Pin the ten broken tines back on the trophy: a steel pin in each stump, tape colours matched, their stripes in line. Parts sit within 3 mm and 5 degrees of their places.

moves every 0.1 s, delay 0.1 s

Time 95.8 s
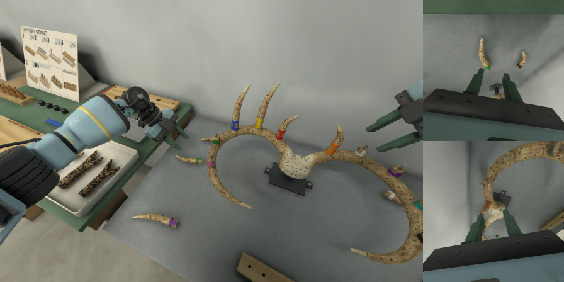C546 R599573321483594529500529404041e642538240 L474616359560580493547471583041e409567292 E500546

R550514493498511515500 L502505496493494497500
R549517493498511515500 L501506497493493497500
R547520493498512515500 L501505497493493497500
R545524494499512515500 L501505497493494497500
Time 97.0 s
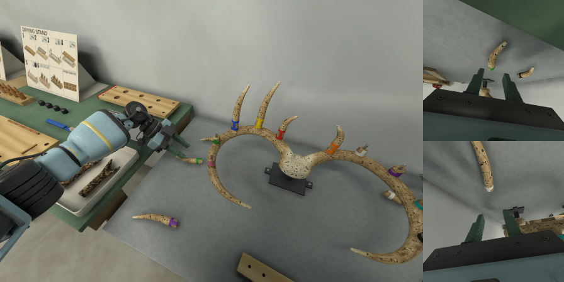C546 R650611312444571543443505418041e646545223 L476623354572569489519496598041e409574289 E500546

R512535496500505506500 L501505497497497498500
R507522498 L500503498498498499500
R503510499500501501500 L500501499
hold
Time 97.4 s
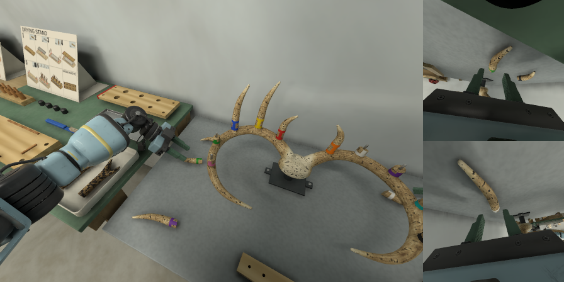C546 R655625310442567547438501422041e644550231 L476624353573567489515500599041e408576288 E500546

hold
hold
hold
R493506502499502501500 L506505497500496500500
R487512504499504501500 L512510495499493500500
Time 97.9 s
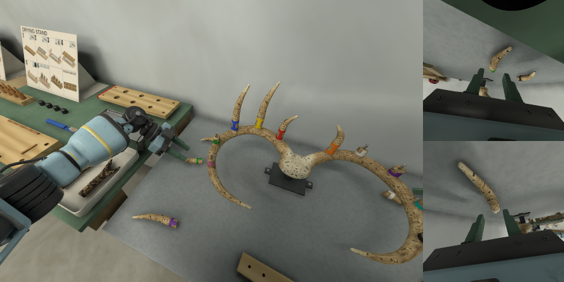C546 R654625310442567547437501422041e644551231 L476625353573567489515500599041e408576288 E500546

R485515507 L515514495499494500500
R487514509 L517514498500496500500
R488513511 L517516499
R491511509 L514513500500499500500
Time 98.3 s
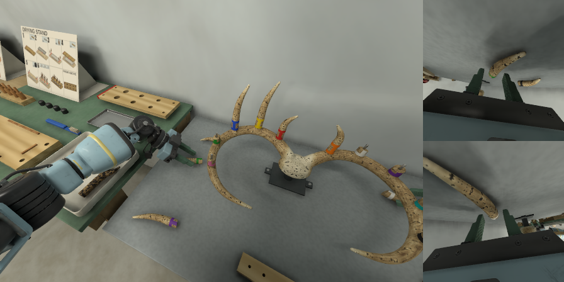C546 R648631313443567548435500424041e644552232 L483631351574567494507501600041e408580286 E500546

R495507505 L509507500
R499502501500501500500
hold
hold
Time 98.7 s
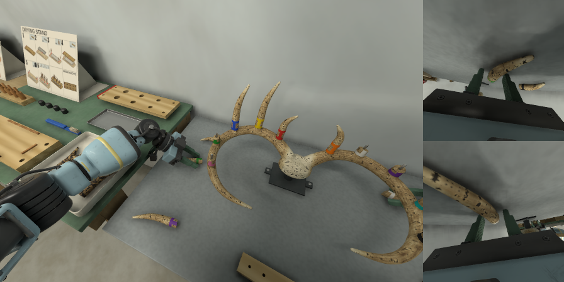C546 R647633315444567548434499425041e643553234 L486633351574567495506500600041e411581287 E500546

hold
R500501500
R500502500
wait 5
R500502500500500500460 L500501500500500500460
L500501500500500500460
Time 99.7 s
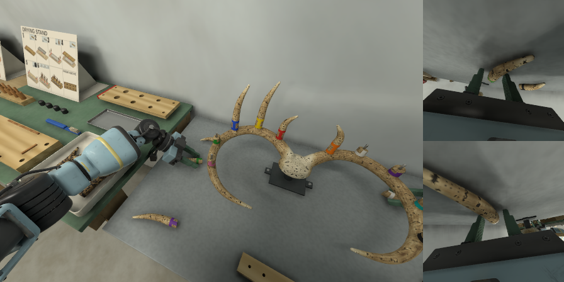C546 R647633315444567549434500425041e643553234 L486633351574567495506500600041e411581287 E500546

L500501500500500500462
hold
hold
hold
R500496500500499499500 L501495501
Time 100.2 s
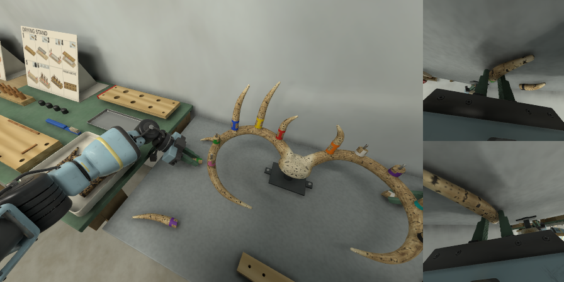C546 R647633315444566549434500425022e643553234 L486633351574567495506500600020e411582287 E500546

R500484500 L500483501501501501500
R499474501501496496500 L499473500505504502500
R498471500503492490500 L498472498509509504500
R496473501505488487500 L499477496512512505500
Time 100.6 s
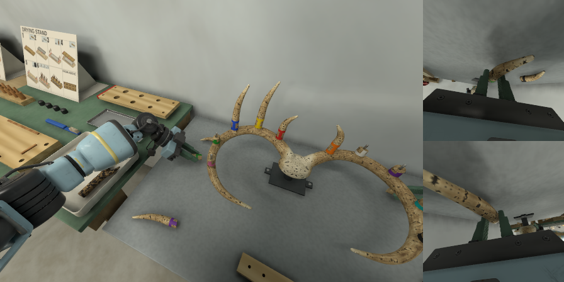C546 R646626315445569547438503422022e644551231 L486626351572569495511496599020e409579287 E500546

R495475503505487486500 L499478496513513506500
R493477504505488486500 L500481495513513507500
R492477504505488486500 L500481495514513507500
R491477505505487486500 L500481495514513506500
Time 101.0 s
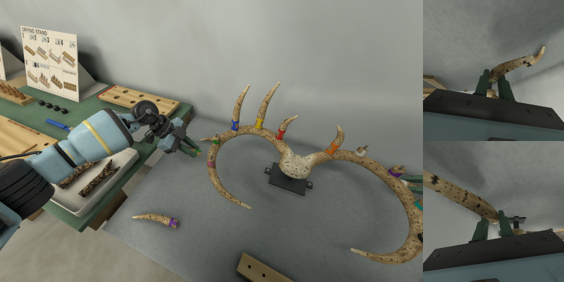C546 R644615316452576543456521413022e645546225 L486617349565576496530479593020e406573289 E500546

R491477505505487486500 L500481494513514506500
R490478505506487486500 L501482494513514506500
R490479505506488486500 L501482494513513507500
R489480505505488486500 L501482494514513506500
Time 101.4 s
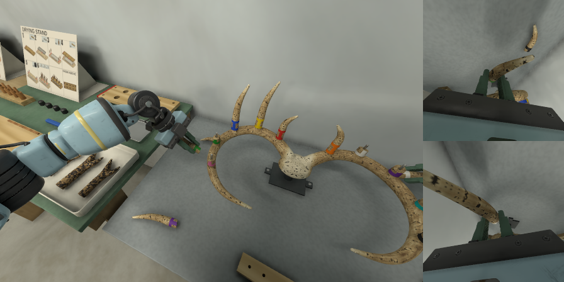C546 R640606319460582541479535409022e646544223 L486609347557582500550465579020e403567290 E500546

R489480505505488485500 L502482494514513506500
R488481505505487485500 L503483494513513506500
R488482504505487486500 L505482495513513507500
R487483504505488486500 L505483495513513507500
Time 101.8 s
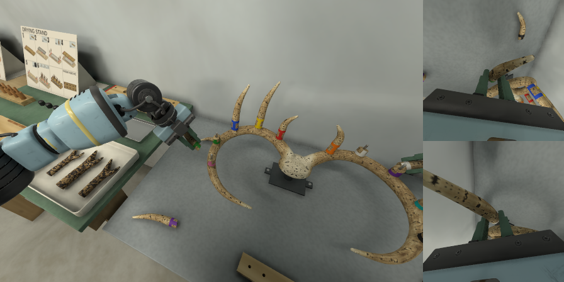C546 R635597321471586541505544410022e646543221 L487601345550586507568456559020e402562291 E500546

R487484504505488486500 L506483495514514506500
R487485504505487486500 L506484495513514506500
R487486504505487486500 L507484495513513506500
R487487504505487486500 L507485495514513506500
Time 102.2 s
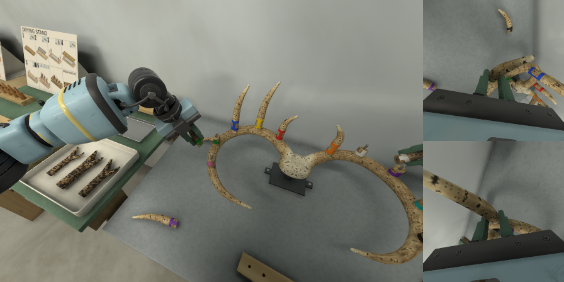C546 R629591323481588543531547417022e646543222 L490594343544589515582454535020e402557292 E500546

R487488504505488486500 L507486496514513506500
R487490504505488486500 L507487497513513506500
R488491504505487486500 L508488497513513506500
R489493503505487486500 L508489498514513506500
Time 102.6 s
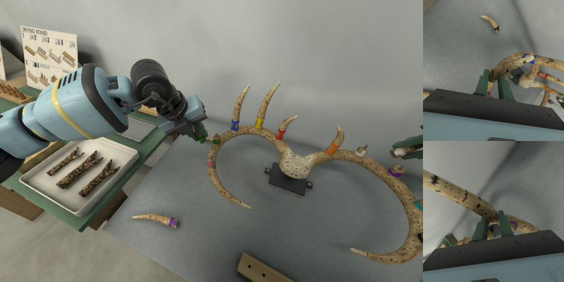C546 R624586324491588547555544429022e646542223 L493588341540588525590457509020e403552293 E500546

R489493503505487486500 L507490499514513506500
R489494503505487486500 L507491499513513506500
R489495504505488486500 L507493499513513506500
R489496504504488486500 L507494500514514506500e501492501
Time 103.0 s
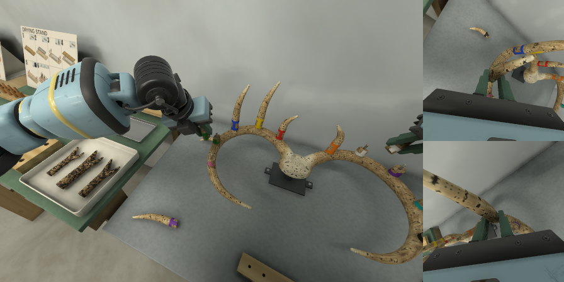C546 R618583326501584554578533447022e645542225 L496583340538585536592468480020e404548294 E500546

R489497504504487486500 L507494501514513505500e499492500
R489497504505487486500 L506495501513513505500
R489498504505487486500 L507496501513513506500
R489498504505487486500 L508496501513513506500
